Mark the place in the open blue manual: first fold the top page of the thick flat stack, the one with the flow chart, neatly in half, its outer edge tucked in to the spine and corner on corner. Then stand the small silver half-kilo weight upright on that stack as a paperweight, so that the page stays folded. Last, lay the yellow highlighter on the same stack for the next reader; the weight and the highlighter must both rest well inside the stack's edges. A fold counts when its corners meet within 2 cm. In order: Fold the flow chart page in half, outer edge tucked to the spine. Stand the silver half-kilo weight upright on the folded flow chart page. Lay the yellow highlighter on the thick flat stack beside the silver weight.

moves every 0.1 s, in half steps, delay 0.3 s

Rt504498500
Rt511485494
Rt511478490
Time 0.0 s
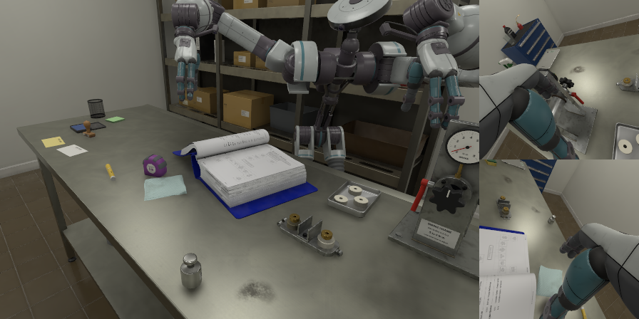C525 R459546490500600500499500400119t521486652i530630654m506630655e464483629 L610545422501600500500500600119t522514652i530370654m506370654e714530486

Rt509479489
Rt507487493
Rt506494496
Rt507497498
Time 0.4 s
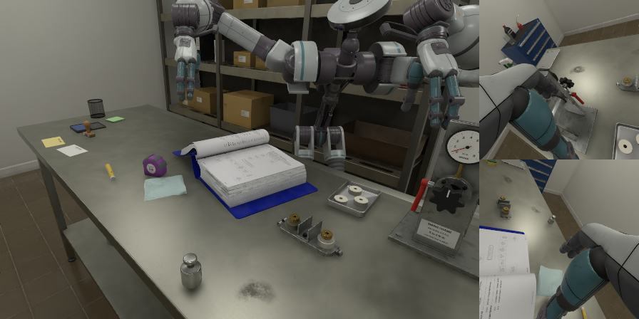C525 R459546490500600500499500400119t532470645i530630654m506630655e464483629 L610545422501600500500500600119t522514652i530370654m506370654e714530486

Rt508498498
Rt507499499
Rt511499498
Rt512499497
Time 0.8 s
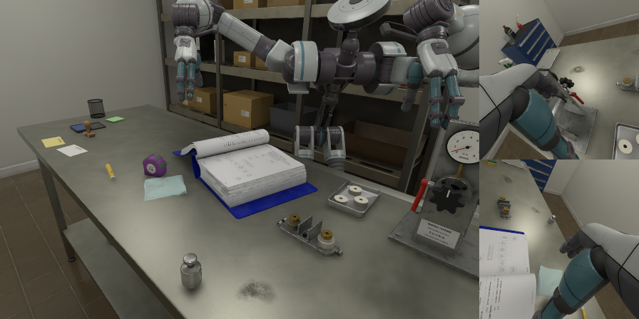C525 R459546490500600500499500400119t540461640i530630654m506630655e464483629 L610545422501600500500500600119t522514652i530370654m506370654e714530486

Rt512498496
Rt512498495
Rt510499497 Lm500501500
Rt508500497 Lm500515501
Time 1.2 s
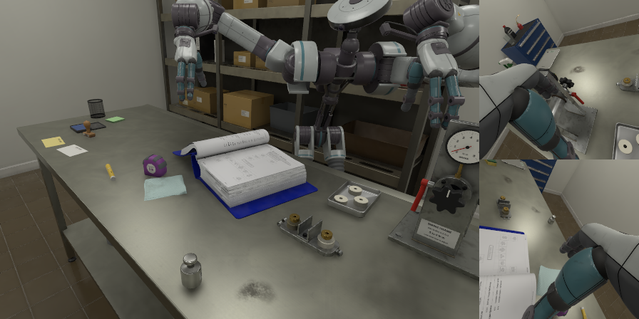C525 R459546490500600500499500400119t554462638i530630654m506630655e464483629 L610545422501600500500500600119t522514652i530370654m506370654e714530486

Rt506499497 Lm499515501
Rt506497496 Lm498512502
Rt504499498 Lm499514499
Rt506499497 Lm501514499
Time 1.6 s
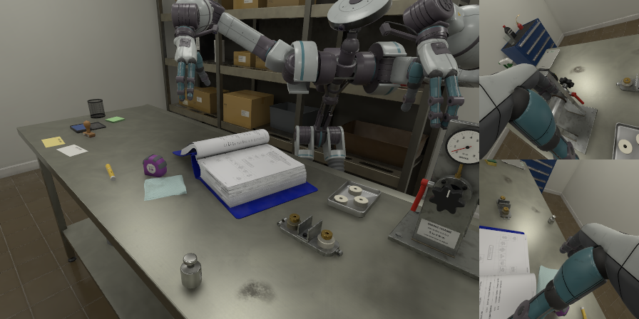C525 R459546490500600500499500400119t567463635i530630654m506630655e464483629 L610545422501600500500500600119t522514652i530370654m506378655e714530486

Rt510499495 Lm502514499
Rt511500495 Lm502514498
Rt511500494 Lm501514497
Rt509498493 Lm500513497
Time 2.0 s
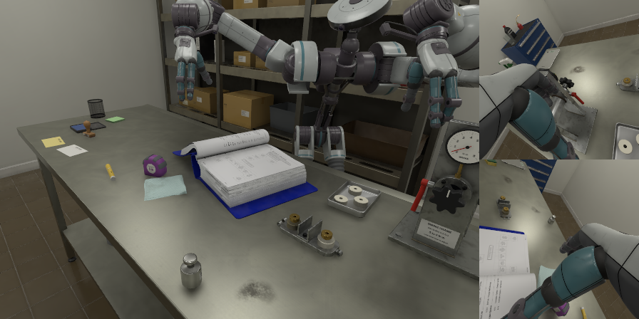C525 R459546490500600500499500400119t574462632i530630654m506630655e464483629 L610545422501600500500500600110t522514652i530370654m505396655e714530486

Rt509499494 Lm500513496
Rt508500495 Lm500513495
Rt507500495 Lm500512495
Rt509500493 Lm500512494
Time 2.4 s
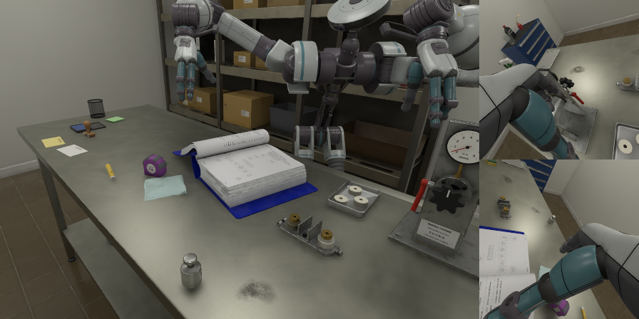C525 R459546490500600500499500400119t588463625i530630654m506630655e464483629 L610545422501600500500500600102t522514652i530370654m506413652e714530486

R512508494500496500500t510501492 L495504509499498504500m500512494
R530522488500490500500t508501494 L487512523496494512500m500511493
R545532482500486500500t507501495 L479522540494492521500m501511493
R553536478500484500500t505501496 L474530550494490528500m501510492
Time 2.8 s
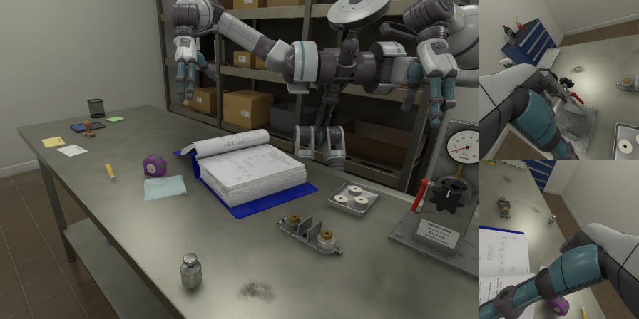C525 R460546490500600500500500400119t599465619i530630654m506630655e464483629 L610545422500600500500500600093t522514652i530370654m506429645e714530486

R556538477500482500500t507501494 L470534558494488531500m500510492
R556540477500482500500t507500494 L468536561493486532500m500509491e523552510
R553540478500482500500t506501494 L465536561493486532500m500509491
R556540477498482499500t508500491e483522464 L464536563493488532500m500508491
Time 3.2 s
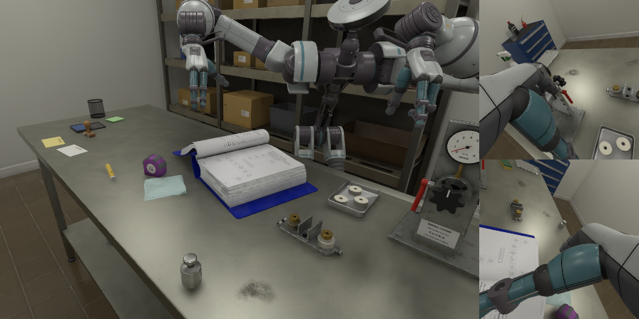C525 R469553486500600500510500401119t608468613i530630654m506630655e461486625 L605550431484599495493504600086t522514652i530370654m507443635e717537487

R554538476498484499500t506496489 L464536563493488532500m500507491
R554538476500484500500t506499492 L465536561493488532500m500507490
R556540477500482500500t507500490 L465538561493488532500m500506490
R553540478498482499500 L463540560491486531500m500506490e489568507
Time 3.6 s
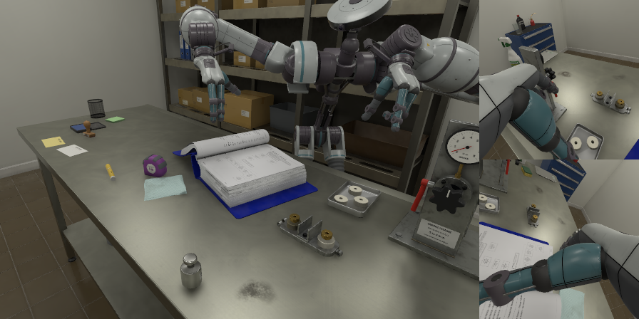C525 R481562481500600500523500403119t619474606i530630654m506630655e457491618 L596558444462591486482507598081t522514652i530370654m507454624e721549489

R553540478500482497500t506501491 L462540562491486531500m501505490e485568506
R554538479500482500500t507503490 L462538562491488534500m501504491e478572508
R556540477500484500500t506503491 L465540561493488532500m500502493e471580511
R554542476498484499500t504502495 L465540561493488532500m500500494e462582513
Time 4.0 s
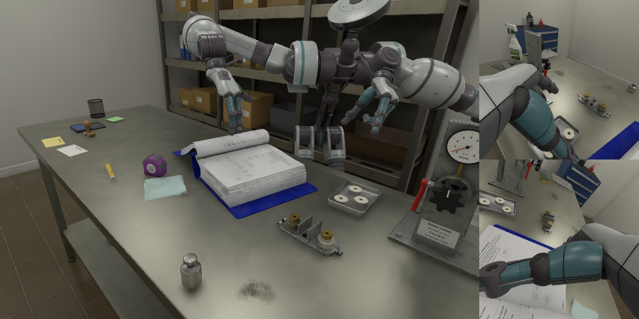C525 R493570476500600500536500407119t627475596i530630654m506630655e452498609 L588565456443579475470508595077t521514652i530370654m507462611e720563491

R547544478498486499500t502501497 L462540562493486532500m500499496e456582514
R542548482500488500500t503501497 L461540561491486531500m500499496e451584518
R537548485500490500500t504502494 L461540561490486533500m500499496e447586522
R533548487498494499500t504501493 L459542562491488534500m500498496e444588527
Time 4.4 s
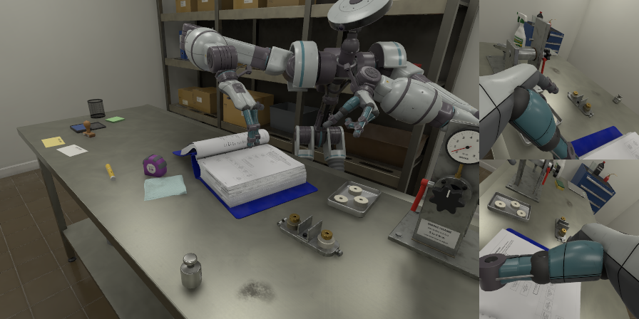C525 R504579471500600500547500412119t634478587i530630654m506630655e448510599 L580572470429561465460505591076t521514652i530370654m508465601e714580493

R525542491498496499500t505500487e495558481 L455546558491488534500m500498496e438588531
R518536493t506502487e499512484 L448552554490488533500m500498497e436586537
R511526496t505502488e503482490 L443560542491490528500m500498496e438596553
Rt503502492 L442564523492492524500m500498497e448608576
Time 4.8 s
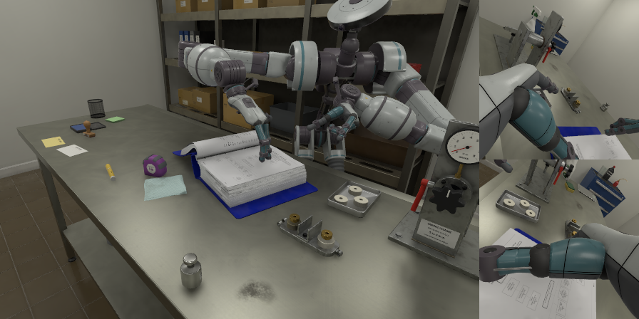C525 R512589468500600500552500415119t639484582i530630654m506630655e445526591 L570580482420540454450500587077t521514652i530370654m508463596e703598497

Rt503502490 L451556508494496518500m500498497e463600580
Rt503503491 L463542499495500509500m500498497e476574570
Rt502501496 L478524496498500503500m500498497e489544544
Rt501501497 L492510497m500498497e497518520
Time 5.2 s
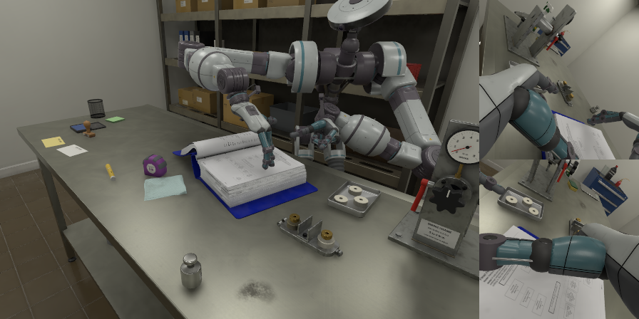C525 R514593467500600500553500415119t645487568i530630654m506630655e446526588 L558592490418521447445495583078t521514652i530370654m508460591e690618509

Rt501501496 Lm500498497
Rt502501493 Lm500497497
Rt501501496 Lm500497497
Rt502501495 Lm500497497
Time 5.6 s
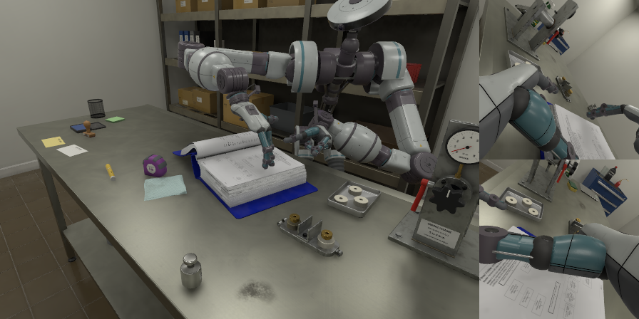C525 R514593467500600500553500415118t648491562i530630654m506630655e446527588 L554596490417518447445495583079t521514652i530370654m508457587e686629519

R500502500t502502492 Lm500497497
R502506501496500505500t501501493 Lm500497497
R503508502493500512500t501500489 Lm500497497
R503510502494500511500t501502490
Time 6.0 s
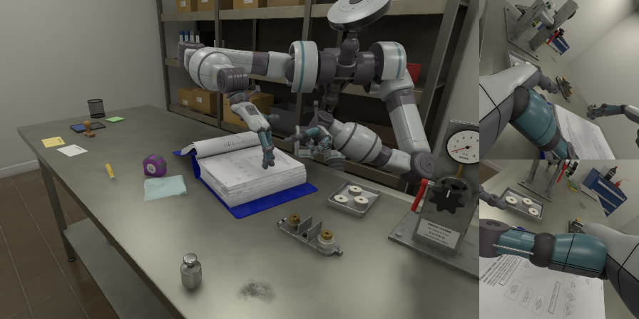C525 R514593467500600500553500415113t651497557i530630654m506630655e446527588 L554596490417518447445495583081t521514652i530370654m508453583e686629519

R502510501496500505500t501501496
R500512500t501501497
R498510499t501502496 L498500499
R498512499t501502494
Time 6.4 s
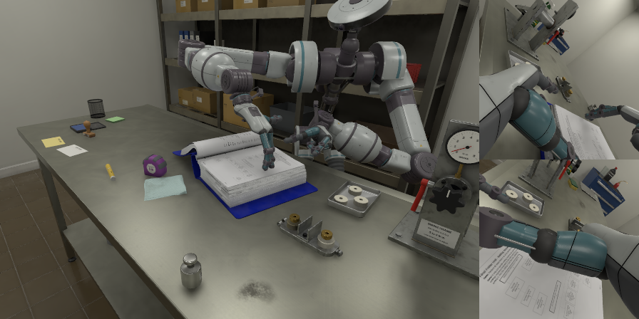C525 R514595468494600496553500415111t653498544i530630654m506630655e446525588 L554596490417518447445495583083t521514652i530370654m508450580e686629519

R500510500
R500510500
R500510500
R500510500
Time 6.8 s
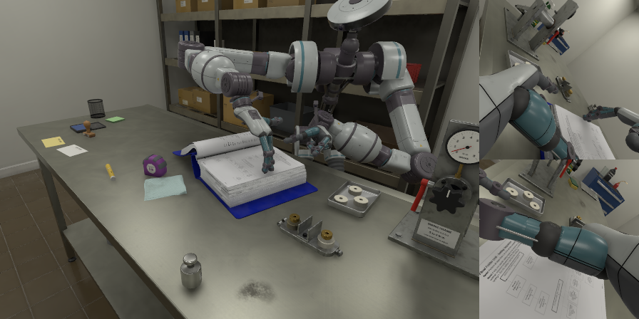C525 R514598467494600496553500415108t654502541i530630654m506630655e446526588 L554596489417518447445495583083t521514652i530370654m508450580e686629519

R500510500
R500500500
hold
hold
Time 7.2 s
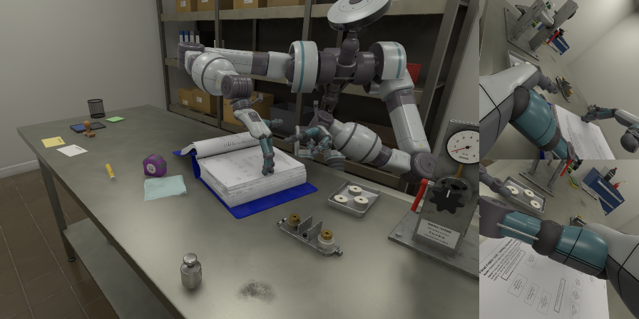C525 R514599467494600495553499415107t655503540i530630654m506630654e445528588 L554596489417518447445495583083t521514652i530370654m508450580e686629519

hold
hold
R499500502
hold
hold
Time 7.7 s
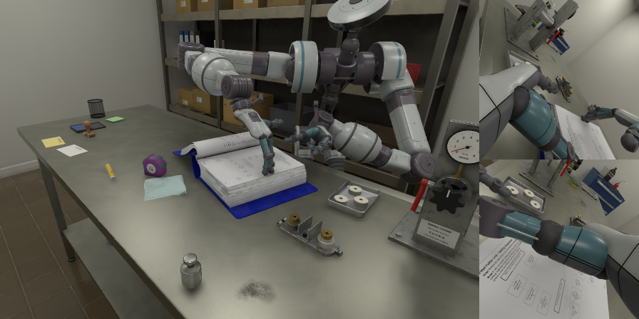C525 R514599467494600496553499415107t655503540i530630654m506630654e445528588 L554596489417518447445495583083t521514652i530370654m508450580e686629519

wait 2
R499502502
R496502505
R494502511
R491502515
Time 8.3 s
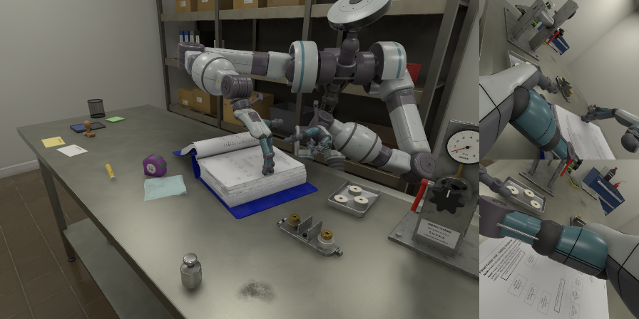C525 R514599467494600496553500415107t655503540i530630654m506631654e445528588 L554596489417518447445495583083t521514652i530370654m508450580e686629519

R488500519
R484500523
R484500528
R484500528
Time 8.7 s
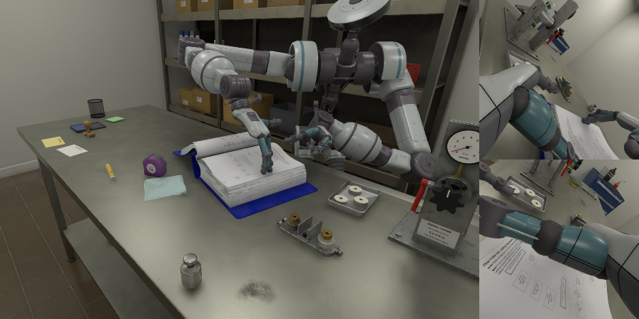C525 R512599470494600495553499415108t655503540i530630653m506632654e446523590 L554596489417518447445495583083t521514652i530370654m508450580e686629519

R484500528
R483500525
R483502525
R486502522
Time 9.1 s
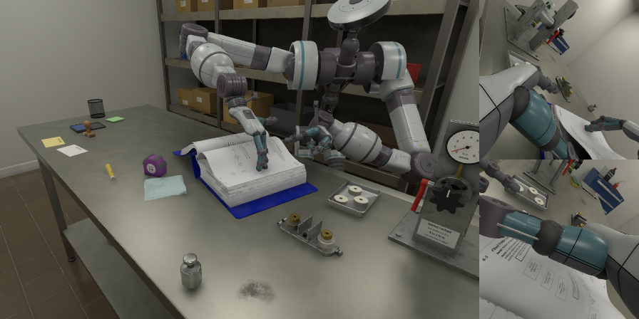C525 R509599475494600495553499415108t655503540i530630653m506631654e448510595 L554596489417518447445495583083t521514652i530370654m508450580e686629519

R488500521
R491502515
R493502509
R496502505
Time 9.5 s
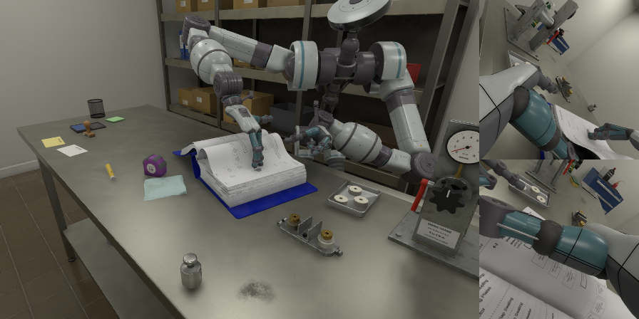C525 R506599480494600495553499415108t655503540i530630653m506632654e450503599 L554596489417518447445495583083t521514652i530370654m508450580e686629519

R498502503
hold
hold
hold
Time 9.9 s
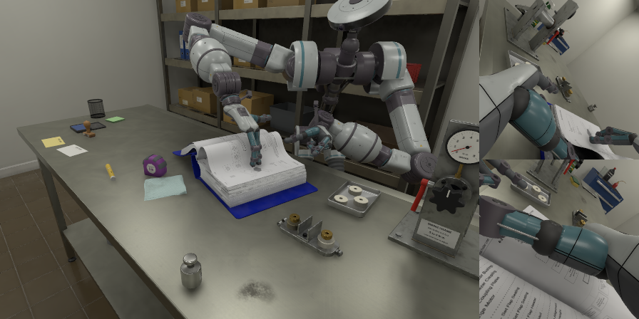C525 R505599482494600495553499415108t655503540i530630653m506632654e451500602 L554596489417518447445495583083t521514652i530370654m508450580e686629519

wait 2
R500500500503500502500 L489502507500498500500e478522521
L477502513500494500500e457540543
L466504514500492500500e443536537
L460502509500492500500e441518517
L455504496500494500500e442506503
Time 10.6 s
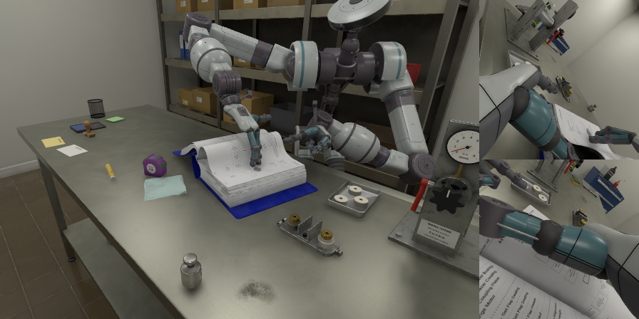C525 R505599482493600496553500415108t655503540i530630653m506632654e451500602 L553596490418518446444495583083t521514652i530370654m508450580e685631520

L453502482500494500500e447500497
L454502474e451496495
R498502499 L454500474500496500500e455494493
R498500499 L466502479e466494494
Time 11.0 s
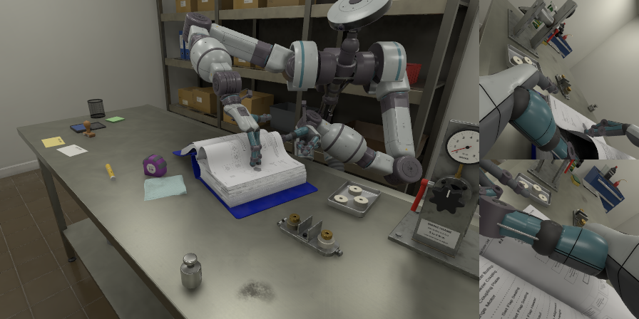C525 R505599482493600496553500415108t655503540i530630653m506632654e451500601 L544596491421518442440495580083t521514652i530370654m508450580e673636525

R498498499 L481500482e484494495
R501490498 L496500482e499496494
R501482498 L506500479e511494493
R501476498 L511500476e516494492
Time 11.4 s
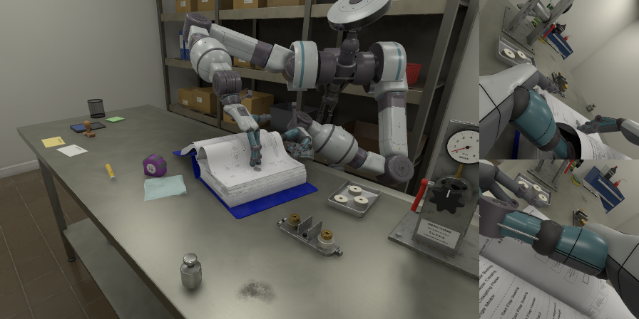C525 R504599482493600496553500415108t655503540i530630653m506632654e451500601 L536597486422518440438495578083t521514652i530370654m508450580e663635524

R501474498 L514498473e519492492
R500474500 L513500470e523494490
R500470500 L515500468500502500500e524492488
R500468500 L516500467500504500500e530492488
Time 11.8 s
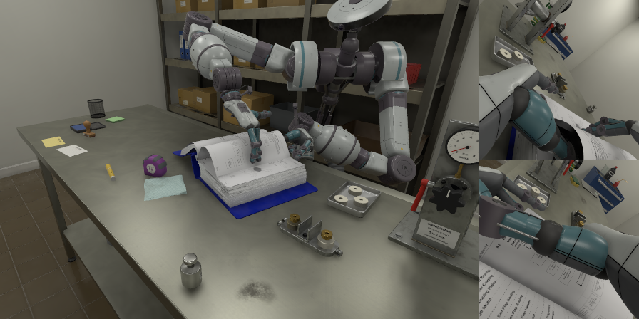C525 R505595482493600497553501415107t655503540i530630653m506631654e452499602 L537596481422518440438495578083t521514652i530370654m508450580e664633522

R500466500 L514498465500506500500e534488486
R498468503498500499500 L511500466500510500500e538484484
R495470506495500496500 L508500463499514502500e545482481
R493478512494500495500 L507500462499518502500e549480480
